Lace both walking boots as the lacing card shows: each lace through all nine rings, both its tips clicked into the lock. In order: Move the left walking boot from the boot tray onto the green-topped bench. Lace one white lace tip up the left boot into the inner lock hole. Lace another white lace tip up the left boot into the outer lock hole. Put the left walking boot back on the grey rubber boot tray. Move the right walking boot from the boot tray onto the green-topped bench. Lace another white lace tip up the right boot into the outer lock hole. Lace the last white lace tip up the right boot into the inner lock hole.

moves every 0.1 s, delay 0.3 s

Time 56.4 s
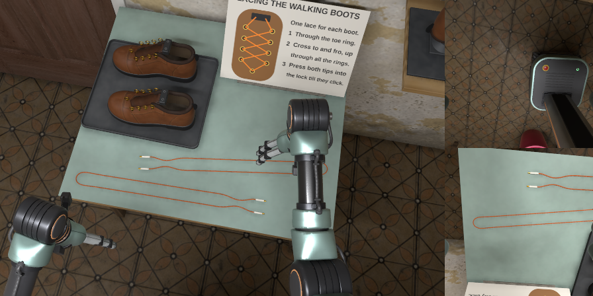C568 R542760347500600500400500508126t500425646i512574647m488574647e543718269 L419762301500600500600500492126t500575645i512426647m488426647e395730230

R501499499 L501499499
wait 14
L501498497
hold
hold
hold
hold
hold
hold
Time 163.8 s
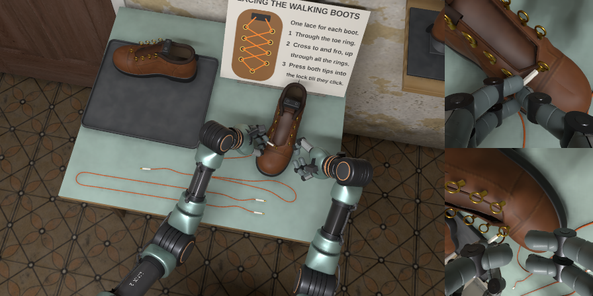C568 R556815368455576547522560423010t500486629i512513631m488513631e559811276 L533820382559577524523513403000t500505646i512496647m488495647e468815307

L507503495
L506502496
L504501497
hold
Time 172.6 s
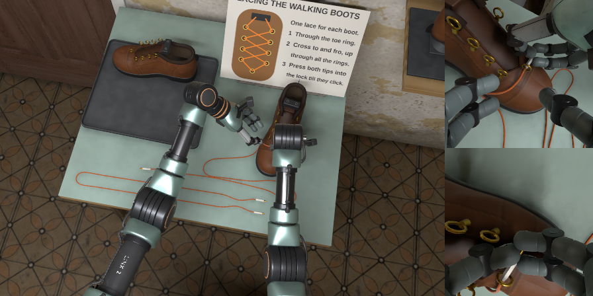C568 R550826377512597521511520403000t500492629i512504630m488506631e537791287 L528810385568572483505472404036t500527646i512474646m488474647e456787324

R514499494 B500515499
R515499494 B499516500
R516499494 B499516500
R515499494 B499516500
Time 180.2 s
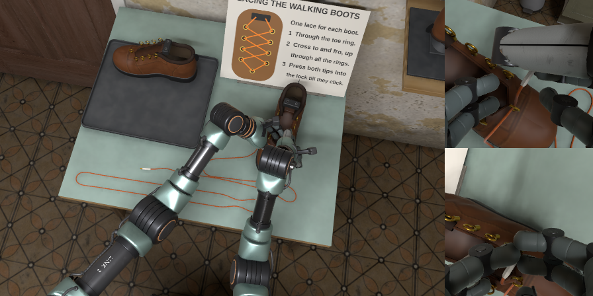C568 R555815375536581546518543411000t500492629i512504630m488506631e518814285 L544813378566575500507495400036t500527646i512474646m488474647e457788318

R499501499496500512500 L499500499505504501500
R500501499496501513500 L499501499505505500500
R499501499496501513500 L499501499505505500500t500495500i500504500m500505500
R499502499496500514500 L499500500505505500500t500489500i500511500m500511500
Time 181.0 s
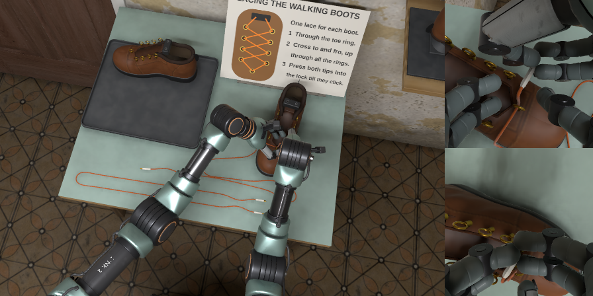C568 R554817375510591540505540408000t500492629i512504630m488506631e530806287 L544814379566575502496507400024t500521646i512480647m488480647e457790317

L498500499502501500500t500497500i500502500m500503500
R499499499 Lt500495500i500504500m500505500
R499499499500500500500 Li500504500m500505500
Lt500496500i500504500m500505500
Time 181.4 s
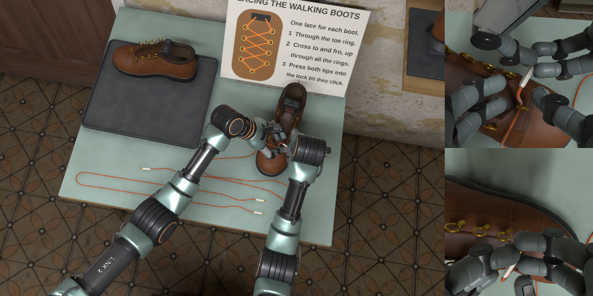C568 R554818375499593537499537407000t500492629i512504630m488506631e534804288 L544815379565576503491512401020t500519645i512481646m488482647e457791317

Lt500495500i500504500m500505500
Li500504500m500505500
Lt500496500i500504500m500505500
Lt500496500i500504500m500505500
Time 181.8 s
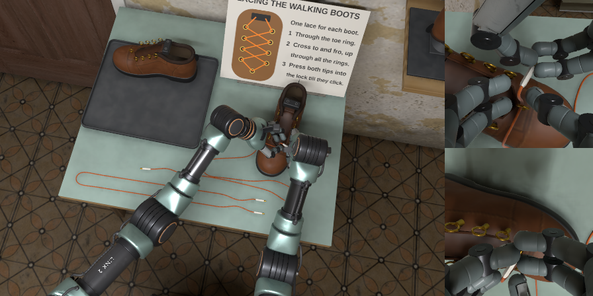C568 R554818375498593537499537407000t500492629i512504630m488506631e534804288 L544815379565576503490513401011t500514645i512485646m488487647e457791317

Lt500496500i500504500m500505500
Lt500495500i500504500m500505500
Lt500495500i500505500m500506500
Lt500495500i500505500
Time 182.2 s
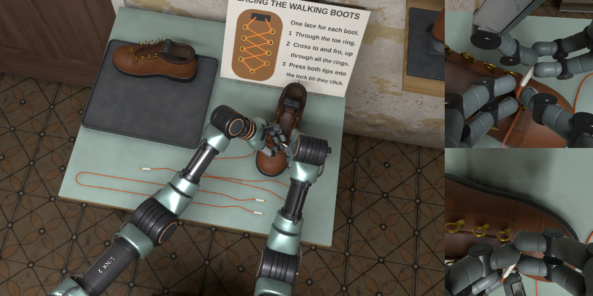C568 R554818375498593537499537407000t500492629i512504630m488505631e534804288 L544815379565576503490513401001t500509645i512489646m488493647e457791317

Lt500495499i500506500
Lt500497499i500507499
Lt500496498i500504498m500504498
Lt500492496i500506497m500507497
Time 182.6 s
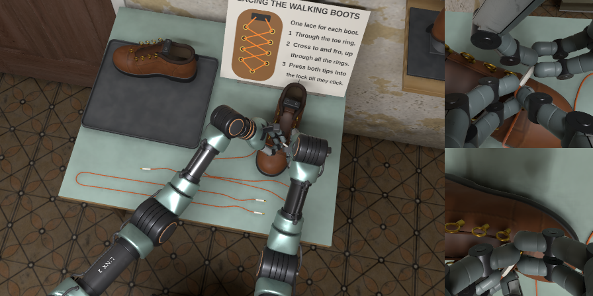C568 R554818375498593537499537407000t500492629i512504630m488505631e534804288 L544815379565576503491513401000t500506647i512492648m488496648e457791317

Lt500490496i500506497m500507497
Rm500499500
Rt500499500i500501500m500501500
Rt500497500i500503500m500503500
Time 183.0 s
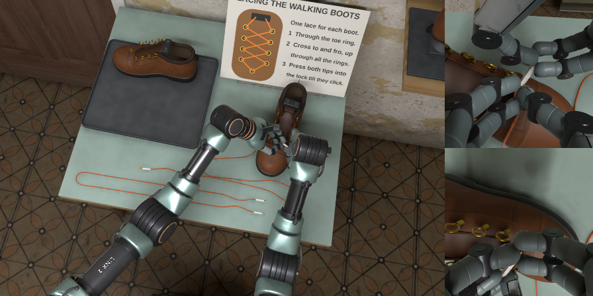C568 R554818375498593537499537407000t500492629i512504630m488505631e534804288 L544815379565576503491513401000t500506647i512493648m488498647e457791317

Rt500496500i500504500m500504500
Rt500495500i500505500m500505500
Ri500506500m500505500
Lt500492496
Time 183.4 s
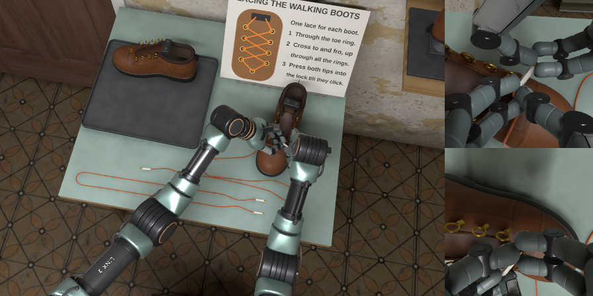C568 R554818375498593537499537407000t500491629i512506630m488507631e534804288 L544815379565576503491513401000t500505647i512493648m488500647e457791317

Ri500503501 Lt500494498i500505498m500503499
hold
hold
R501498497 Lt500494497
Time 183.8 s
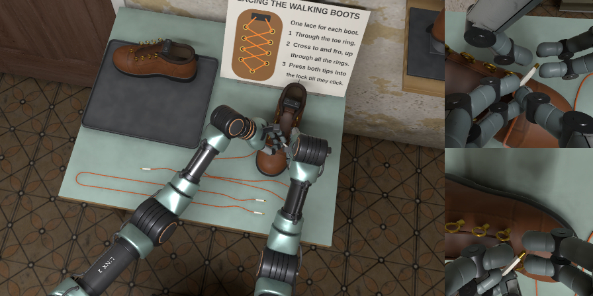C568 R554818375498593537499537407008t500487629i512512630m488512631e534804288 L544815379565576503490513401000t500505647i512493648m488500647e457791317

R504496495 Li500506497
R510493491
R514490487500498500500
R516489485502491500500 L498498500500501500500i500506498
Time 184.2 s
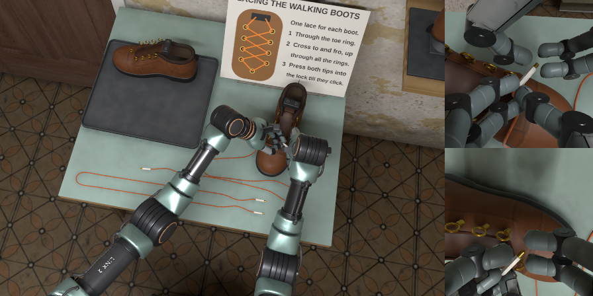C568 R554818374498593537499537407009t500487629i512512631m488513631e535804287 L544815379565576503490513401000t500504647i512492648m488500647e457791317

R515489486504483499500 L497497501499501499500
R510492490507473498500 L496497503498502499500
R503494494510464497500 L495497504498502499500
R500494496513460496500
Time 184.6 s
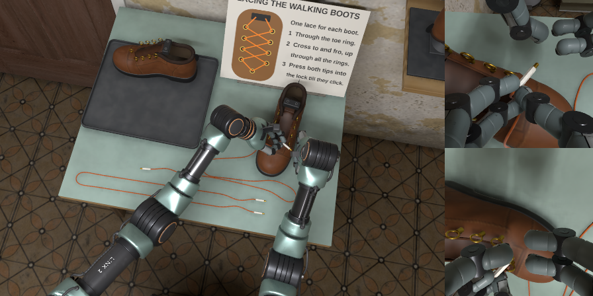C568 R560814369495592539507539408009t500487629i512512631m488513631e541805285 L544815379565576503490512401000t500504646i512493648m488500647e457790318

R500493496515459496500 L496498500
R500492495517460496500
R501490493519461495500
R501487492522461494500
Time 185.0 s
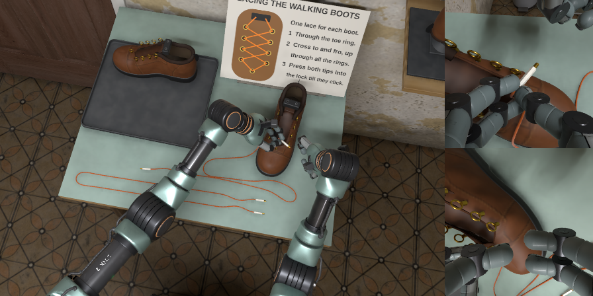C568 R562812367481587545546548426009t500487629i512512631m488513631e547807282 L543814381566575500488510401000t500504646i512493648m488500647e456785320

R501485491524464494500
R501484489526466494500
R502482488528466493500
R502481488528469493500
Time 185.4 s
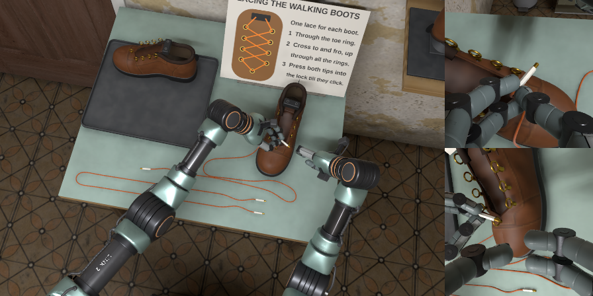C568 R562807365459576551582555484009t500487629i512512631m488513631e556807276 L543814381566575500488510401000t500504646i512493648m488500647e455786320

R502482489525474494500
R501487491518481496500
R501492494512489498500
R499496497506495499500
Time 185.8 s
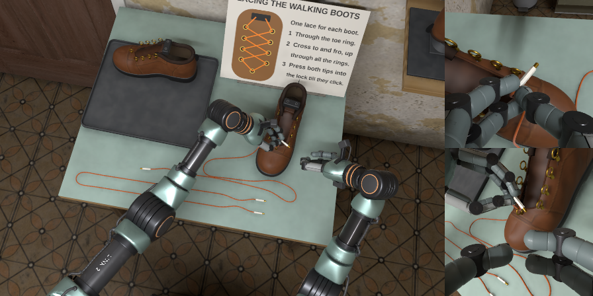C568 R562800360442561554581540542009t500487629i512512631m488513631e563807271 L543814381566575500488510401000t500504646i512493648m488500647e455786320

hold
hold
hold
hold
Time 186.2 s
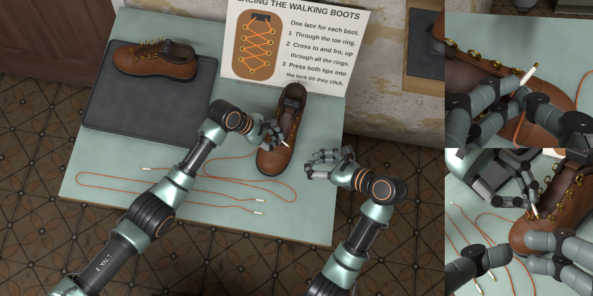C568 R563797358436555554575530558009t500487629i512512631m488513631e564807270 L543814381566575500488510401000t500504646i512493648m488500647e455786320

hold
hold
hold
R498498499t500498503i500502502m500502502
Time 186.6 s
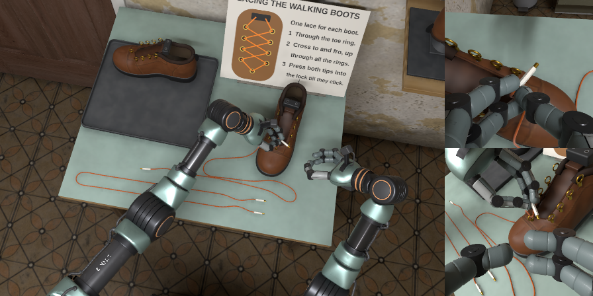C568 R562797358436555554576530558009t500487629i512512631m488513631e564807270 L543814381566575500488510401000t500504646i512493648m488500647e455786320

Rt500486512i500515512m500515512
Rt500464519i500537518m500537518
Rt500451514i500550513m500550513
Rt500457505i500545504m500545504
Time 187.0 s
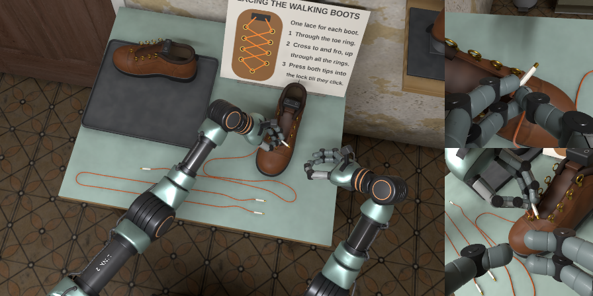C568 R562797358436555554576530558012t500485631i512514632m488514632e564807270 L543814381566575500488510401000t500504646i512493648m488500647e455786320

Rt500474498i500527498m500527498
Rt500486496i500513497m500513497
hold
Rm500502499
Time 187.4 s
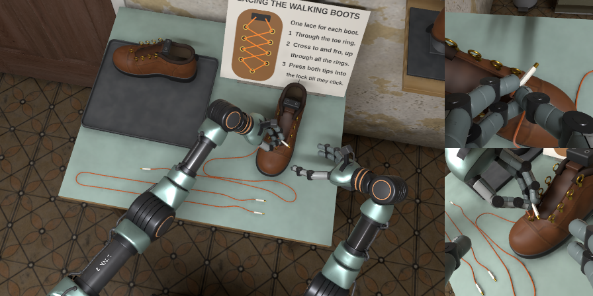C568 R562797358436555554576530558105t500439649i512561649m488561649e564807270 L543814381566575500488510401000t500504646i512493648m488500647e455786320

Ri500501500
R499498499t500511500i500491500m500492500
R499496499t500513500i500487500m500488500
R499495500t500512500i500489500m500489500
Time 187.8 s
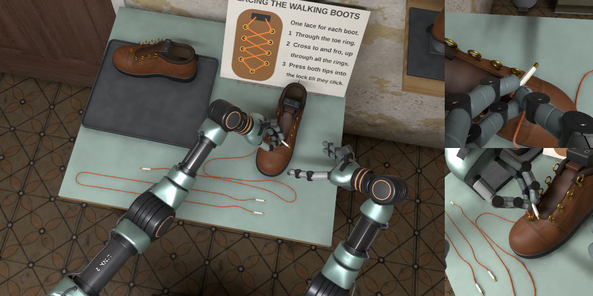C568 R562797358436555554576530558126t500425645i512574646m488574647e564807270 L543814381566575500488510401000t500504646i512493648m488500647e455786320

Rt500508500i500489500m500489500
Rt500506500i500489500m500489500
Rt500505500i500489500m500489500
Rt500505500i500489500m500489500
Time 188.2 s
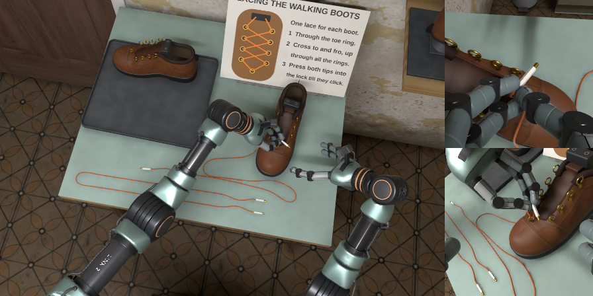C568 R562796359436555554576530558106t500439646i512561647m488561647e564806270 L543814381566575500488510401000t500504646i512493648m488500647e455786320

Rt500506500i500489500m500489500
R498499499t500508500i500488500m500489500
R496499499t500508500i500488500m500489500 L497499499 B500499500
R495499499t500509500i500488500m500488500 L495499499 B501497500
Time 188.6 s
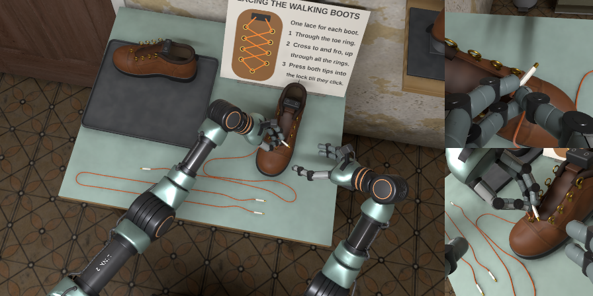C568 R562796359436555554576530558088t500445646i512549647m488550647e564806270 L543814381566575500488510401000t500504646i512493648m488500647e455786320

R494499499t500509500i500488500m500488500 L492499498 B502495500
R492499499t500509500i500488500m500488500 L491499498 B502493500
R490499499t500511500i500487500m500487500 L490500499 B503491500
R489499499t500512500i500487500m500487500 L489499499 B503490500
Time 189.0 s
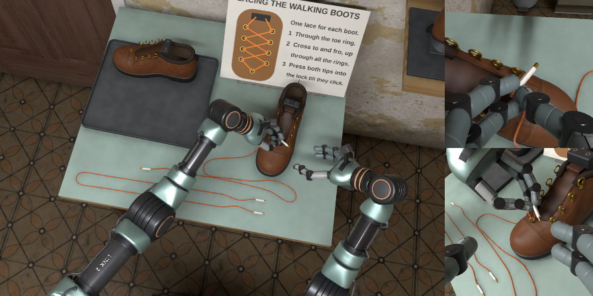C568 R562796359437555554576530558065t500454646i512535647m488537647e564807270 L543814381566575500488510401000t500504646i512493648m488500647e456786320

R488499499t500512500i500488500m500487500 L488498498 B503489500
R486499500t500513500i500494500m500494500 L486499499 B504488500
R485498499t500513500i500495500m500494500 L484498499 B504486500
R484499500t500513500 L484500499 B504485500
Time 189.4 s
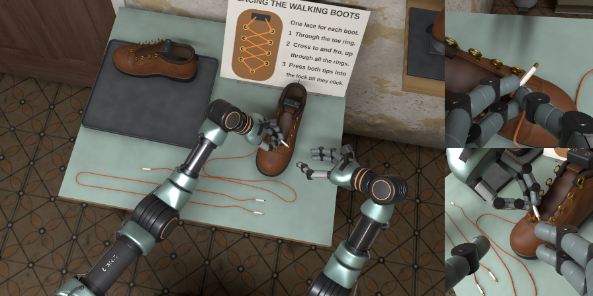C568 R562796359437555554576530558034t500468646i512519647m488520647e567809270 L543814381566575500488510401000t500504646i512493648m488500647e459793319

R483499500t500503499i500496499m500495499 L484499499 B505485500
R483498499t500503499i500499499m500499499 L483499498 B505484500
R482499500500499500500t500503500 L481499500 B505484500
R483499499i500501500m500501500 L482500500 B505484500
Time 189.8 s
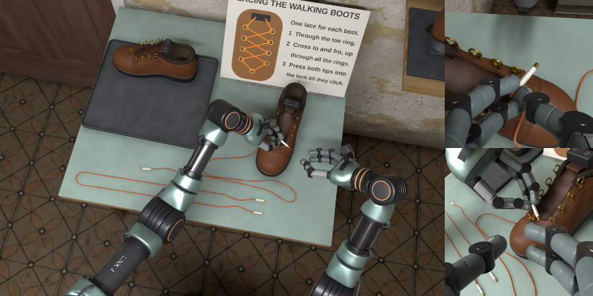C568 R562796359437555554576530558012t500484646i512513647m488513647e570812271 L543814381566575500488510401000t500504646i512493648m488500647e463798318

R482499499 L483498499 B505484500
R482499500 L483499499 B505484500
R483499499 L482499499 B505484500
R484498499 L483499499 B505485500
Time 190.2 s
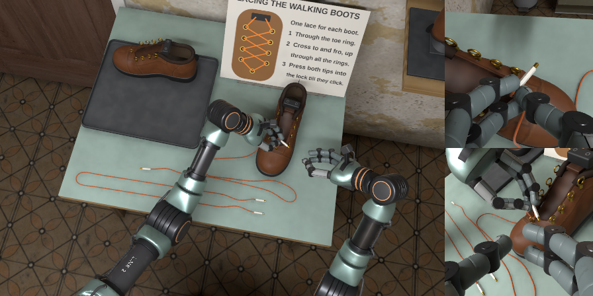C568 R562796358436555554575530559009t500486646i512512646m488512646e573813272 L543814381566575500488510401000t500504646i512493648m488500647e466802318

R484499499 L485499500 B504485500
R484499499 L485499499 B504486500
R487499499 L486499499 B504487500
R488498500 L488499499 B504489500
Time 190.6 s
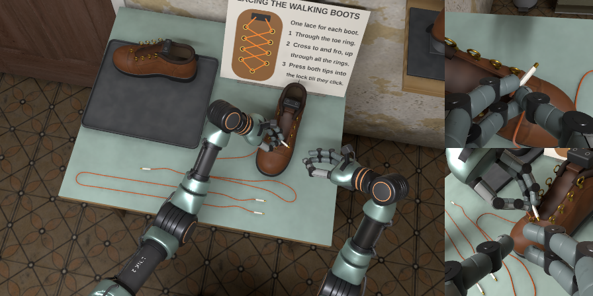C568 R562796359436555553575530559008t500487646i512512646m488512646e576816273 L543814381566575500488510401000t500504646i512493648m488500647e470806318

R489499500 L489499500 B503490500
R490499499 L490499499 B502492500
R491498499 L491498499 B502493500
R494498499 L494499499 B502495500
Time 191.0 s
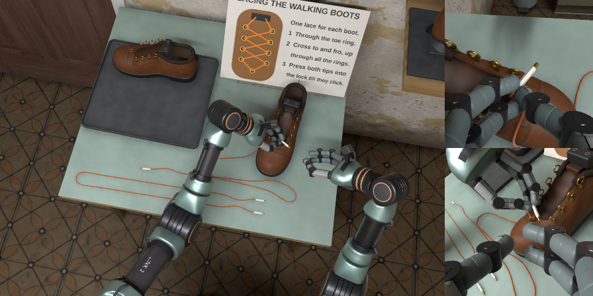C568 R563796359436555553575530559008t500487646i512512646m488512646e577817273 L543814381566575500488510401000t500504646i512493648m488499647e473809318

R496500500 B501496500
L498499499
hold
R499498498
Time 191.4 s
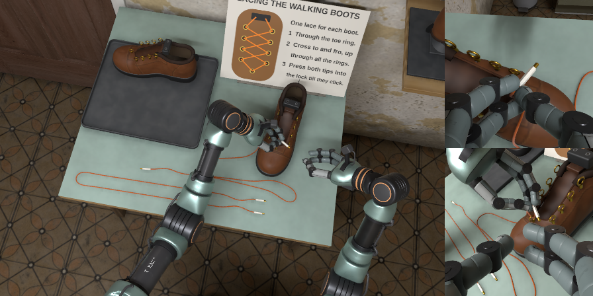C568 R563796358436555553575530559008t500487646i512512646m488512646e578818274 L543814381566575500488510401000t500504646i512493648m488499647e474809319

hold
hold
hold
R500503502 L499498499498497502500
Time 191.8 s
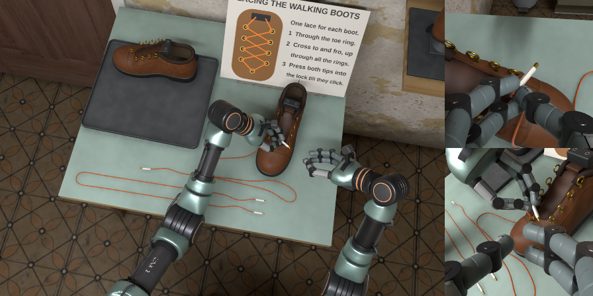C568 R562796358436555553575530559008t500487646i512512646m488512646e578818273 L543814380566575500488510401000t500504646i512493648m488499647e474810318

R500508507 L498497499496493506500
R500516513501500501500 L498495500493488510500
R500523518501500502500 L498495501490484514500
R500528521501500502500 L497493502489480517500
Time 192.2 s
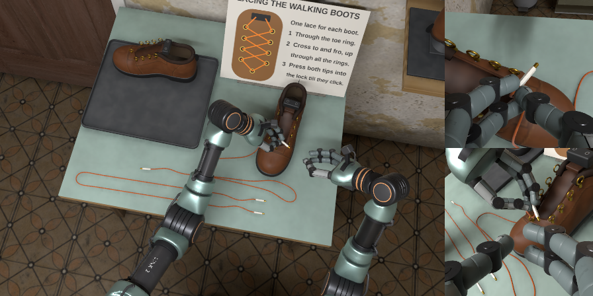C568 R563796359436555553575530559008t500487646i512512646m488512646e578818273 L543814381566576500489509401000t500504646i512493648m488499647e474809319

R500530521501501501500 L496493501488479518500
R501531519 L496494501488479517500
R500531516501501500500 L497497502490481515500
R499528514 L499501502494485511500
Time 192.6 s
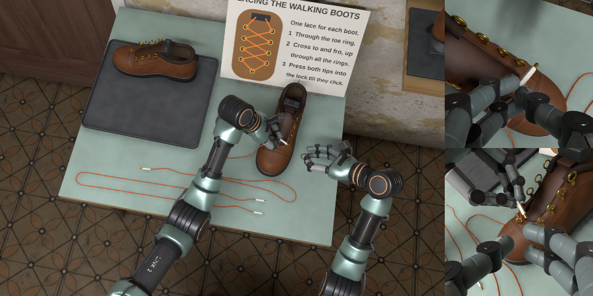C568 R563805366435554554574531559008t500487646i512512646m488512646e576819274 L542812381550587503510497401000t500504646i512493648m488499647e479801319

R499523511501501500500 L500506501498489506500
R500513506 L502510500
R499506502 L503510500502498500500
L503506500
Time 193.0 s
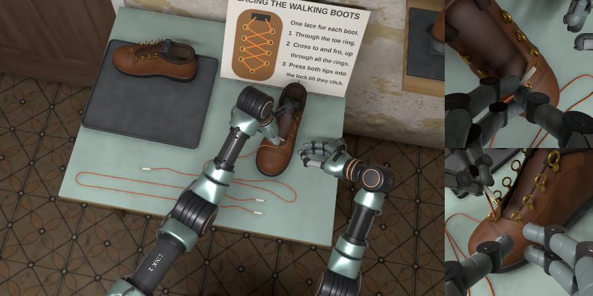C568 R564820374435553555575531559008t500487646i512512646m488512646e574820274 L541812383528596501539490409000t500504646i512493648m488499647e484787320

hold
R500499499
hold
hold
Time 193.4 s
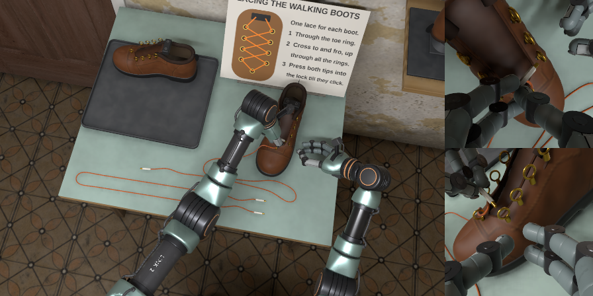C568 R564822375435552555575531559008t500487646i512512646m488512646e574820274 L542816383528596504543491410000t500504646i512493648m488499647e484789320

hold
hold
hold
hold
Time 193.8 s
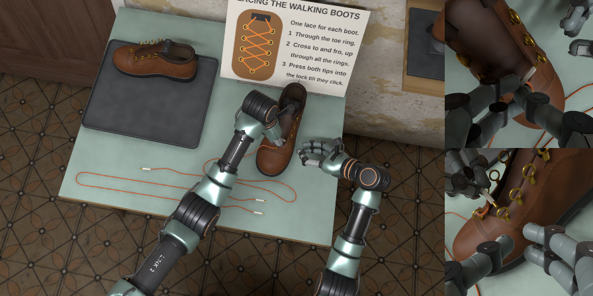C568 R564822375435552555575531559008t500487646i512512646m488512646e574820274 L542816383528596504543491410000t500504646i512493648m488499647e484789320

hold
R497499499502501500500 L499500498
R495500500503501501500 L500500498500499500500
R493500501504501501500
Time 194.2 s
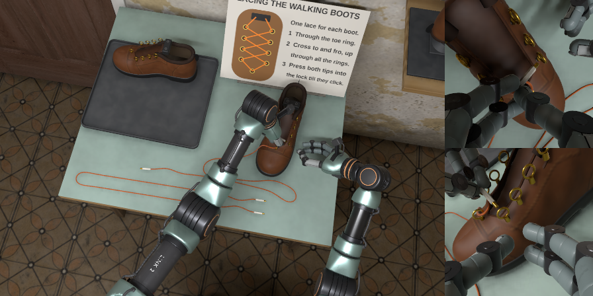C568 R564822375435552555575531559008t500487646i512512646m488512646e574820274 L542816383528596504543491410000t500504646i512493648m488499647e484789320

R493499502504502501500 L501500498501499501500
R495500500 L504501497
L507502496
R499499500 L508503496
